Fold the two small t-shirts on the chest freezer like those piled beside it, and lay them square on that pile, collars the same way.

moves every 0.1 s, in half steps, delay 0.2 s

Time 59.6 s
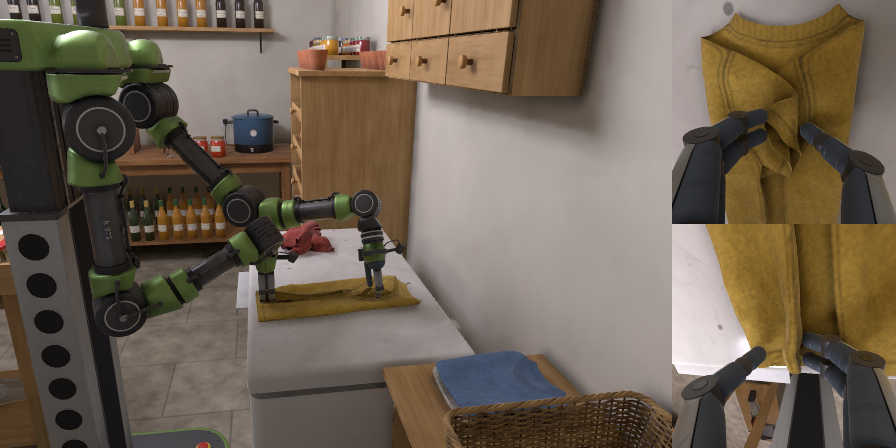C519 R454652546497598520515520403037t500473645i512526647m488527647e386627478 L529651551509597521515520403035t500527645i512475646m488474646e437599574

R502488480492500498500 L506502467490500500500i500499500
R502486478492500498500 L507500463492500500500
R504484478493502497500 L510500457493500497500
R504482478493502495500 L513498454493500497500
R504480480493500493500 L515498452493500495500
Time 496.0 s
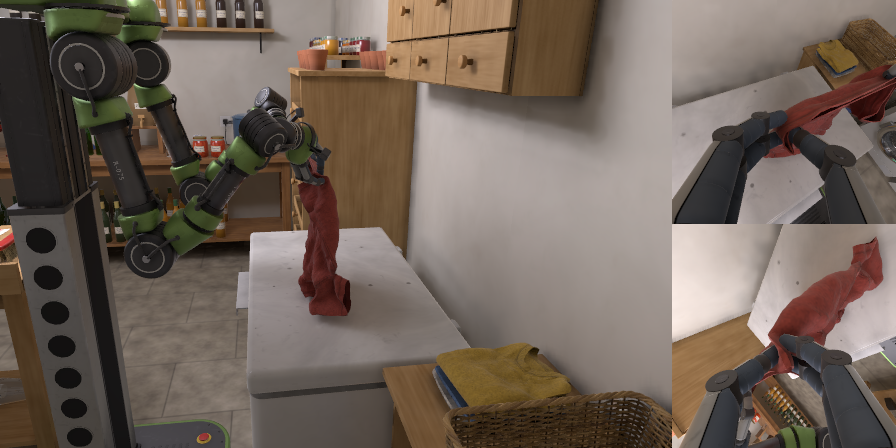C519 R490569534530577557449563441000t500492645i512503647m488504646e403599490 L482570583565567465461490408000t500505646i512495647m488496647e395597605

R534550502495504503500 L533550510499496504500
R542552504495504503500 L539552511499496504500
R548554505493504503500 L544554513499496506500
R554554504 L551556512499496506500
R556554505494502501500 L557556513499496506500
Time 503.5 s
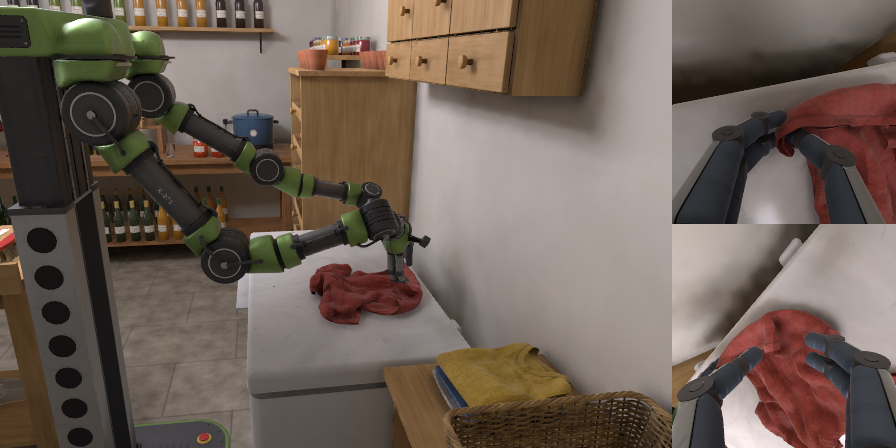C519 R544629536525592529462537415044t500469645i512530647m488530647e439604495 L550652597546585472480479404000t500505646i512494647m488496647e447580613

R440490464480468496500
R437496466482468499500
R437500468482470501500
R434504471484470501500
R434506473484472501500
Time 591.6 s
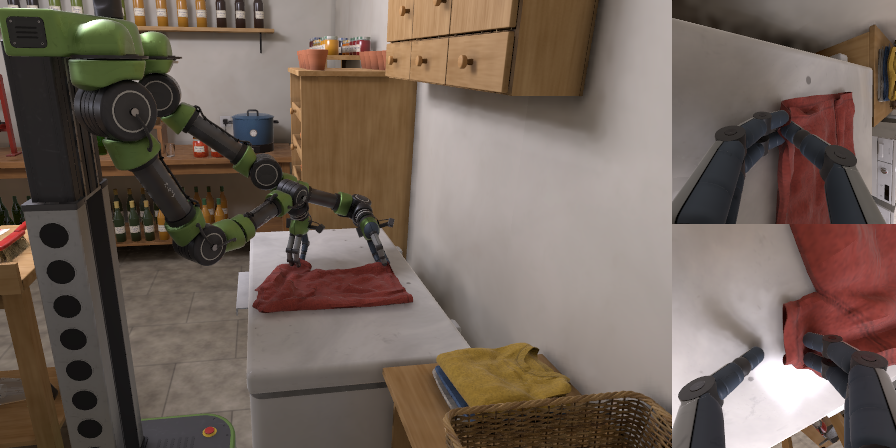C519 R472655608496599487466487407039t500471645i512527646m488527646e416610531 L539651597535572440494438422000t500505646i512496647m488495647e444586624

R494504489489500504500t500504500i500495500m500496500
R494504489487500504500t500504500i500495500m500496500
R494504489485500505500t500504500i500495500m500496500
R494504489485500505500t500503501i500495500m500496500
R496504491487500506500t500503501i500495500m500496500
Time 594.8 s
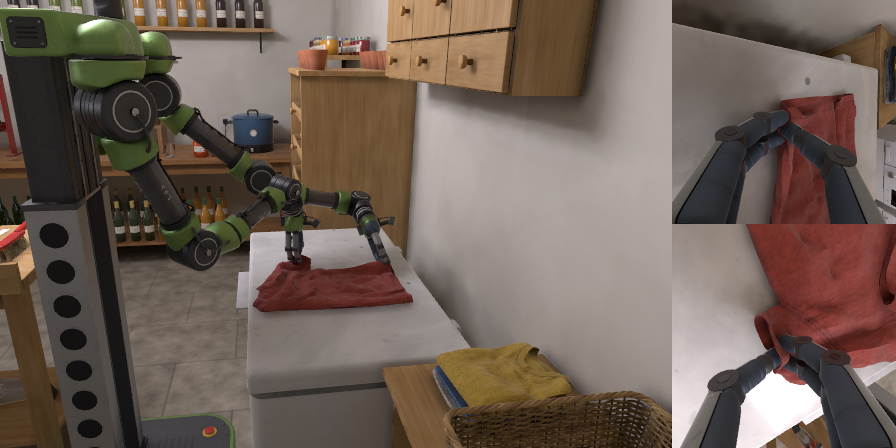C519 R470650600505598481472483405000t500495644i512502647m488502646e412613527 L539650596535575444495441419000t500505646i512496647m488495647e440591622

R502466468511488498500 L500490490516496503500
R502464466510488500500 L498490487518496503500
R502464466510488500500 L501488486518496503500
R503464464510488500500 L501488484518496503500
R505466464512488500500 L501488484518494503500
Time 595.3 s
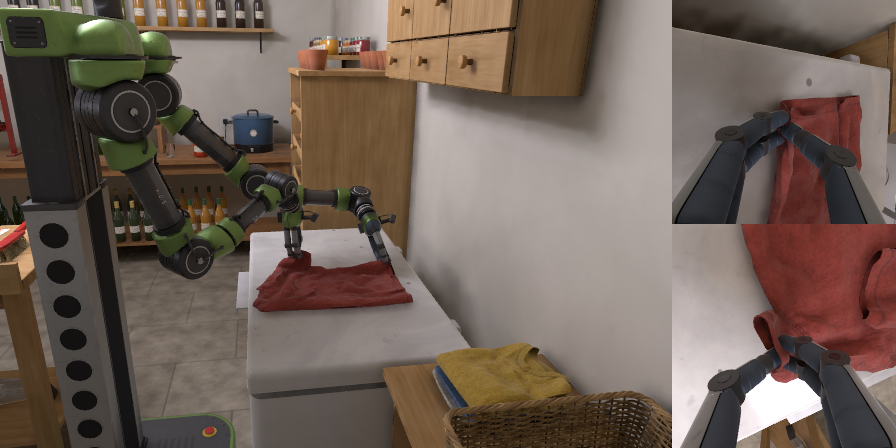C519 R471643595510599489479491403000t500495644i512502647m488502646e409615521 L539648595534580452498449414000t500505646i512496647m488495647e438594619

R504470460512488500500 L501488484520494504500
R504474458513486498500 L501488484522494502500
R504476456515486499500 L501490484526494503500
R505480454515486499500 L502490480528494503500
R505480454516486499500 L502490480529494506500
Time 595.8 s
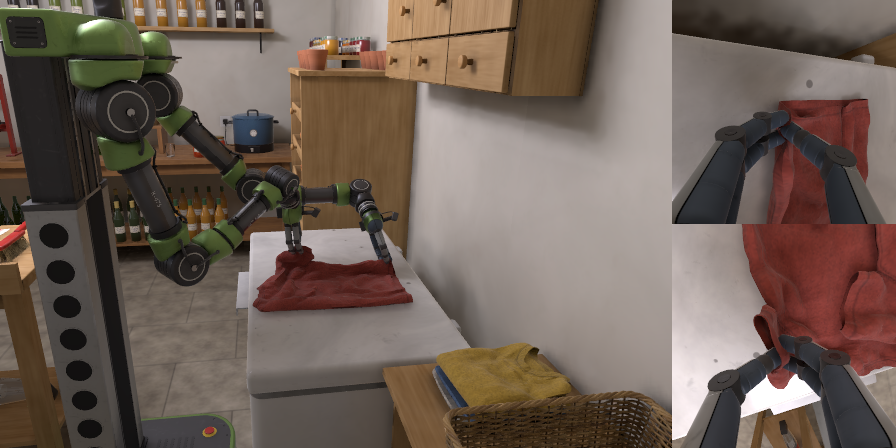C519 R472637587511599498488499401000t500495644i512502647m488502646e408617515 L540646593534587464503461408000t500505646i512496647m488495647e435597615

R503484454516486499500 L502492478529494506500
R505486452516486499500 L502492478530492504500
R505490452517486497500 L502494478530492504500
R505494452515484497500 L502494480530494504500
R503498452515484497500 L502496480530494504500
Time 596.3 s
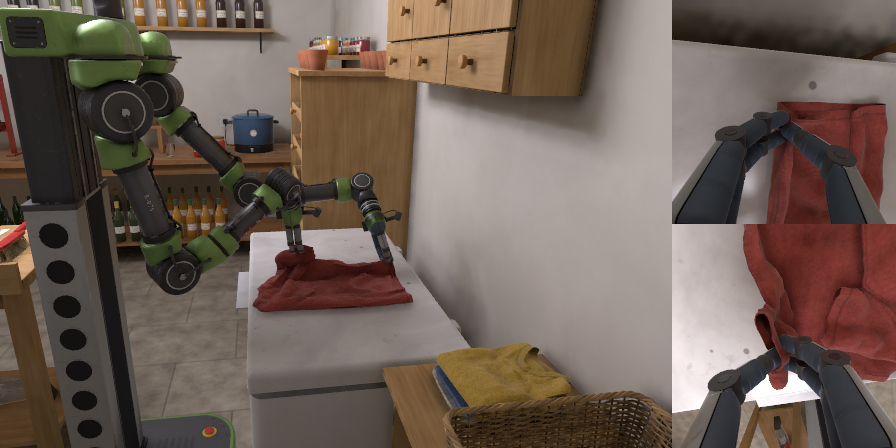C519 R473633578511599511498511401000t500495644i512501647m488502646e405619508 L541645589531594484508480402000t500505646i512496647m488495646e435598610

R503502454515482495500 L502498480530494502500
R503506454513482494500 L502502480530494502500
R503510454513480494500 L502502480528496501500
R504512456513480494500 L500502480528496503500
R504516458513482494500 L499504482526496503500
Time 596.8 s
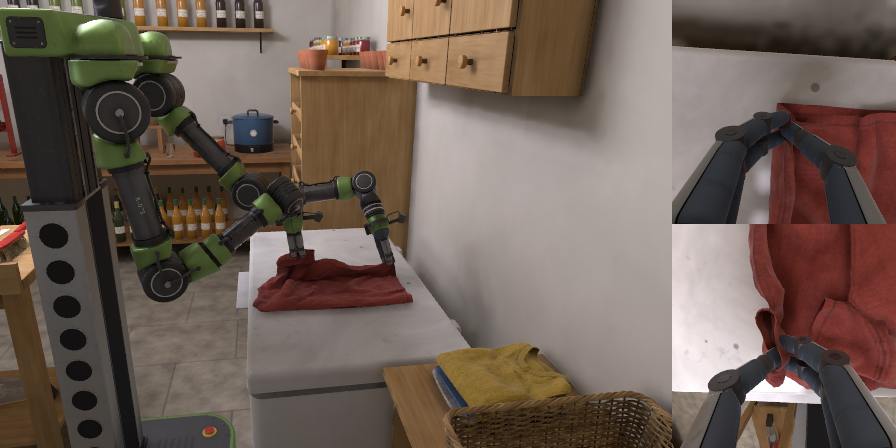C519 R475633568512596524511522403000t500495644i512501647m488503646e400620502 L542645585529595507513504401000t500505646i512496647m488495646e437596602

R504516460511482494500 L501504482524496503500
R503516462511482494500 L501506486522496500500
R502516466509482494500t500524485 L501504486522498500500
R502518468508484491500 L498506487520500502500
R502518470508484491500 L500504488518500501500
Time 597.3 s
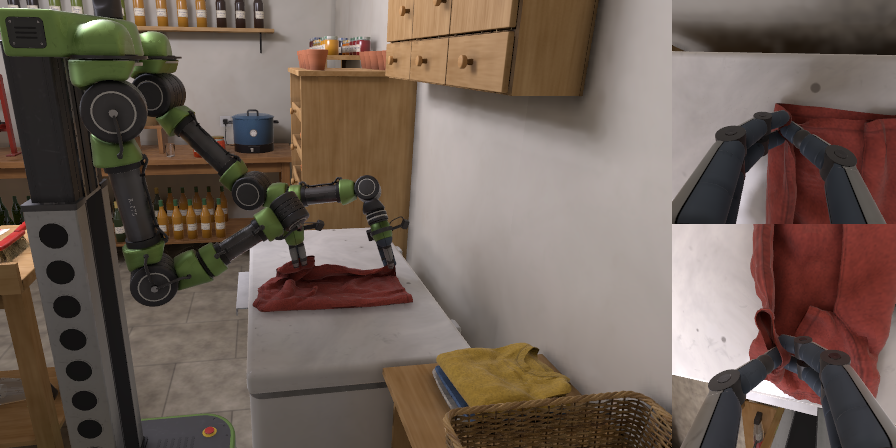C519 R476636560512594533524530407000t500496644i512501647m488503646e397621499 L542646582527593523515520403000t500505646i512497647m488495646e438594597

R501520472508484491500 L500506490516500501500
R503520474505486493500 L500508490514500501500
R501520476505486493500 L500508492514500501500
R500518478505488493500 L500508492512500500500
R500518480505488493500 L497506493512502500500
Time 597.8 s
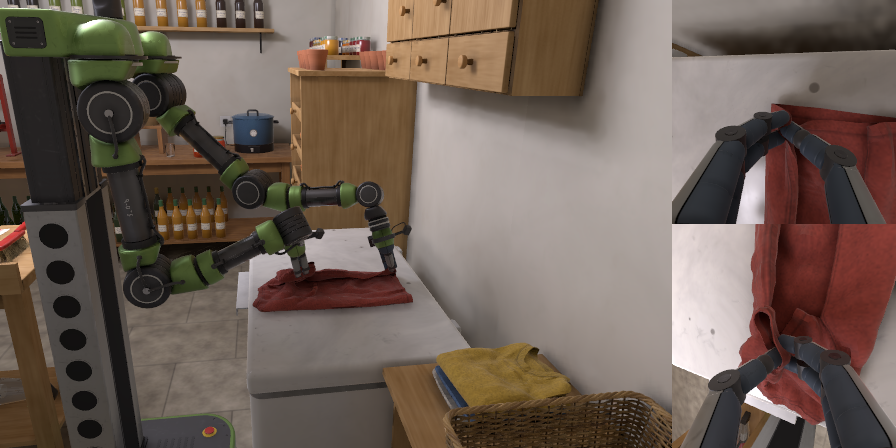C519 R477640554513591540536533413000t500496644i512501646m488503646e395621498 L542648580526590535515532407000t500505646i512497647m488495646e440592593

R501518482505488495500 L497506493512502500500
R501518484505490495500 L497506495510500500500
R500514488503492494500 L499506496508500500500
hold
hold
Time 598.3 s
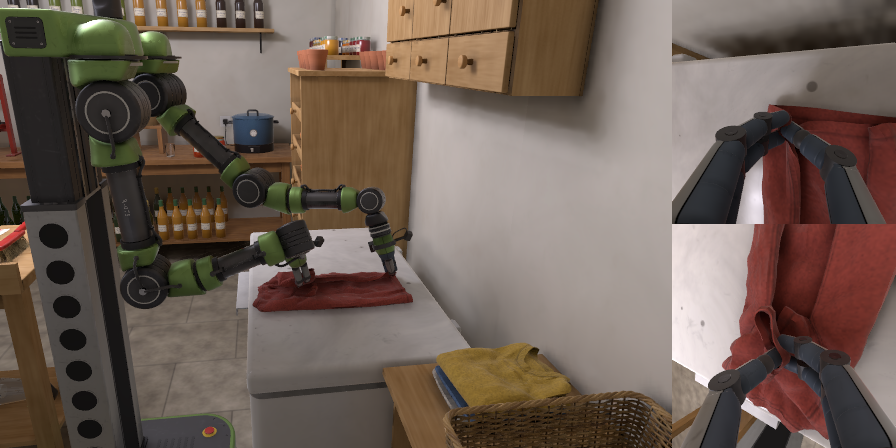C519 R478644550514588545545535418000t500496644i512501646m488503646e394621497 L543650579526586543514541410000t500505646i512497647m488495646e441590590

R498500500500498500500
hold
hold
hold
hold
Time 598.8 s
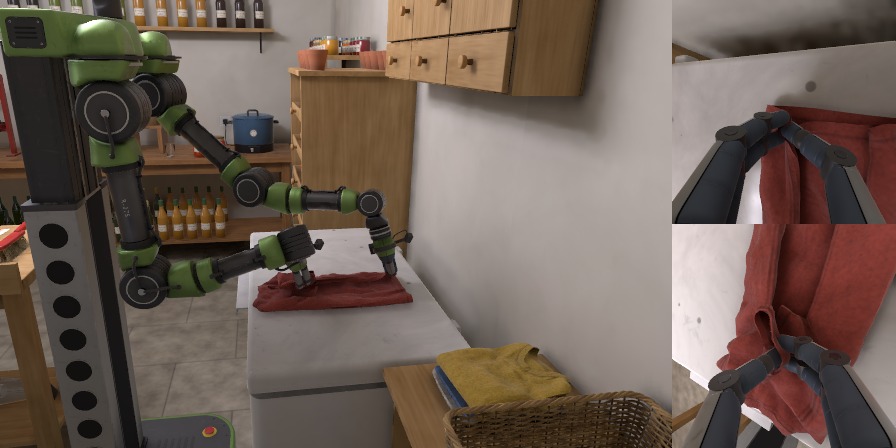C519 R478645549514588546547535419000t500496644i512501646m488503646e394621497 L543650578526586545514542410000t500505646i512497647m488495646e441590589

L498498502
L499498504
R500500502
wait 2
R498498502
hold
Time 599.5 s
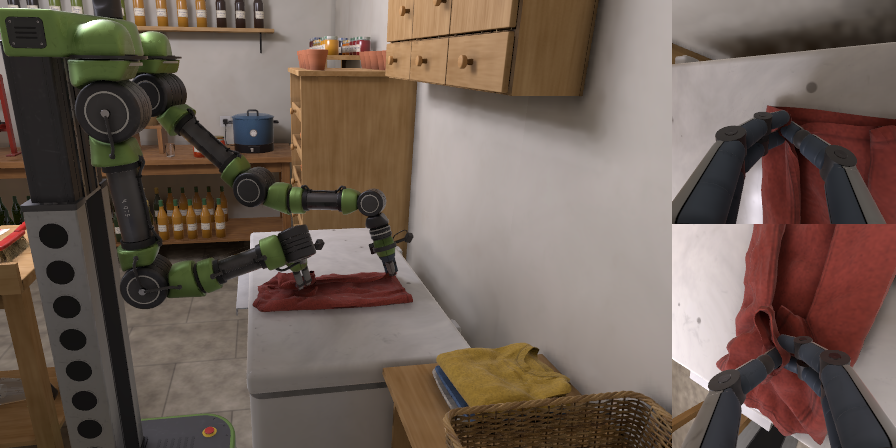C519 R478645549514588546547535419000t500496644i512501646m488503646e395621497 L543650579526586545514542410000t500505646i512497647m488495646e442590590

hold
R496502499500498498500 L498500498502500500500
R496506497500496498500 L497502493
R497510495501492496500 L498504487504500501500
R499510496501490494500 L499506485504500501500
R499510496501490494500 L501506486504500501500
R499508496501492496500 L500504488504500501500
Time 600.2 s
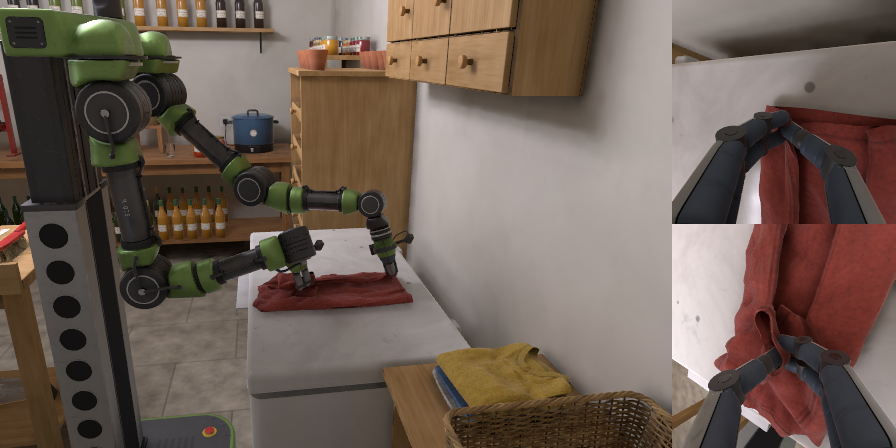C519 R478647549514588546550535420000t500496644i512501646m488503646e395621497 L543651577526585546514544411000t500505646i512497647m488495646e443588588

R498506498 L500502492
hold
hold
hold
hold
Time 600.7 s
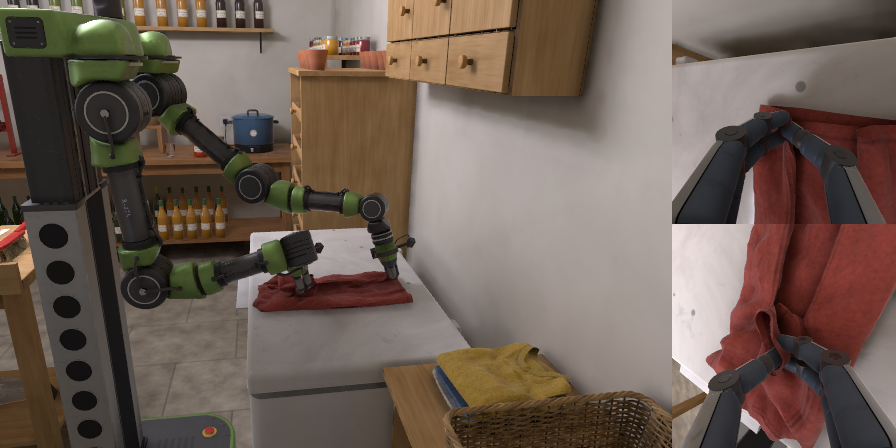C519 R478648548513587547554534423000t500496644i512501646m488503646e395621497 L544652575525584548514545412000t500505646i512497647m488495646e444586587

R498500500494500499500t500523485i500479488 L498498502494500499500i500522487
R498500500488502498500t500514492i500489493m500489493 L498496502488500498500t500482488i500513492m500512493
R498500500484502497500t500494499i500508499m500508499 L498496502484500497500t500503497i500494498m500494499
R498502502482504499500t500480502i500521500m500518500 L498496502482500497500t500517500i500482500m500485500
R498502500482504499500t500477502m500518500 L498498500482500499500t500521501i500479501m500481501
R501502496482504499500t500480502i500520501m500519501 L497502495482500499500t500520501i500481501m500482501
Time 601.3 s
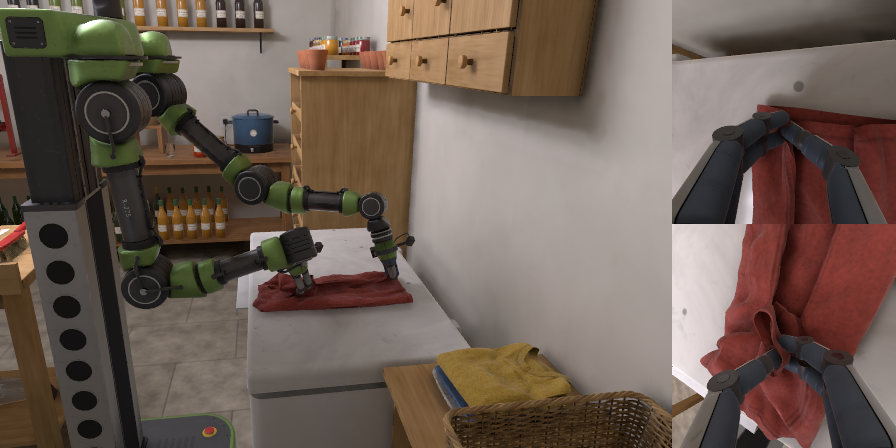C519 R478649548515590542553529420000t500495642i512504645m488505645e395621497 L544652575526587542514540409000t500506644i512495645m488493645e443588588

R503504493482504499500t500492501i500510501m500510501 L499500494482500499500t500509500i500491500m500491500
R504504491482502499500i500504500 L500500492482500497500t500502500i500498500m500497500
R504504491482502499500t500501500m500501500 L500500492482500497500
R503502493482504499500 L500500492482500499500t500496499i500503500m500503500
R503500493482504499500 L500498492480500498500t500490497i500508498m500508498
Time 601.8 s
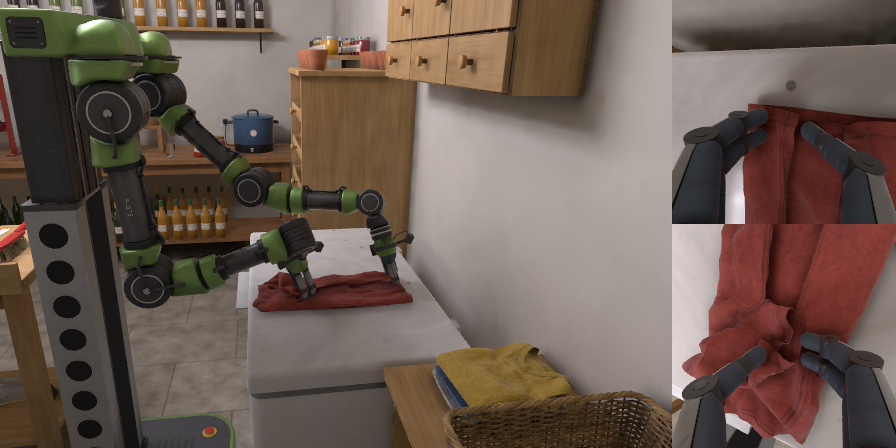C519 R479650546516595528551516416035t500473646i512525647m488525647e396621498 L544652573528591530515527405033t500526645i512476646m488476646e441591591

R502498490482504499500 L500498492480500498500t500500501i500499500m500500501
R502496490482504499500 L498498491480500496500t500503501i500498501m500498501
R502496490484504499500 L498496491482500497500i500496501
R502496492484504499500 L500494492482500497500
R502494492484504499500 L499494494482500499500
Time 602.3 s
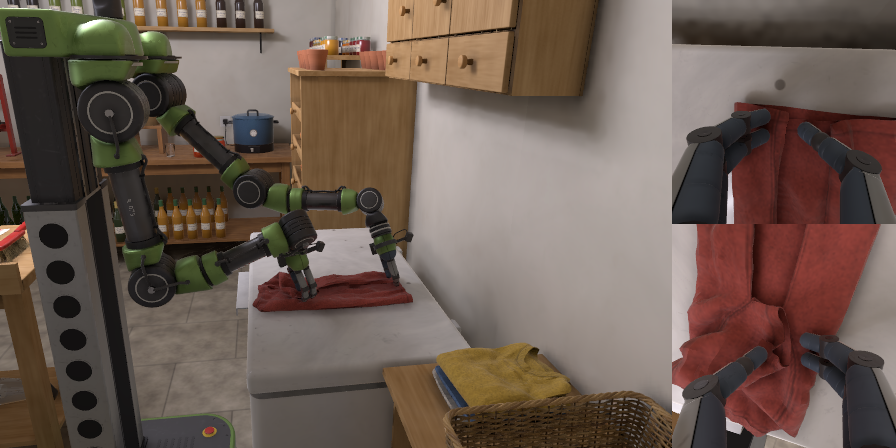C519 R480650544518597517549506413034t500474645i512525646m488525646e397621499 L544653571529594518515515402030t500524645i512477647m488477647e440592593

R501488494488504498500 L499490496
R499478494494504497500 L497482495494500499500
R499470494499506496500 L497474493498500498500
R497462493501508496500 L497470495499500496500
R498458498501510496500 L494466497
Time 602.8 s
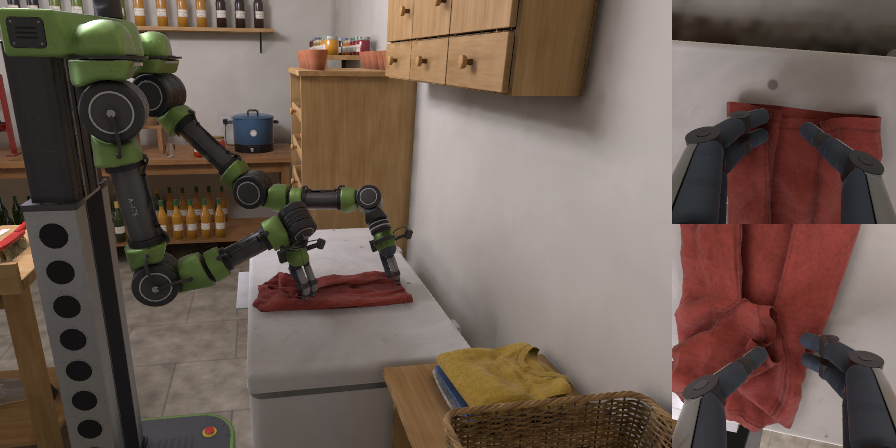C519 R480647542520598508546498411034t500474645i512525646m488525646e399620499 L544650570530595510515506401032t500525645i512476647m488476647e439593595

R500456500498514498500 L493464503
R501458504498516498500 L488466508
R503460507496516499500 L483470513498500500500
R503464507498516500500 L481474517
R500470508498512500500 L481478515
